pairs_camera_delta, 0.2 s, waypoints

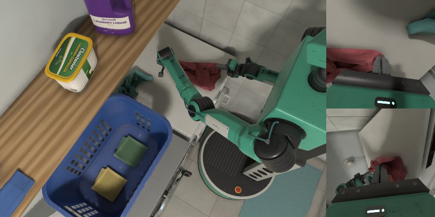R 328 -248 1528, -73 -23 64, 45 55 71, 2. L 29 -239 1557, 8 19 98, -86 -48 16, 3. Base. Camera 1403, -2 -36 -93

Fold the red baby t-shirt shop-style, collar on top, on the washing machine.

R: position x=+0 y=-1 z=-2 rotation rx=-4.2 ry=-1.2 rz=+3.6 grip=-2 | L: position x=+0 y=+0 z=+0 rotation rx=+0.4 ry=-0.4 rz=+0.2 grip=-3 | base forward=+0 left=-1 turn_left=+0.0
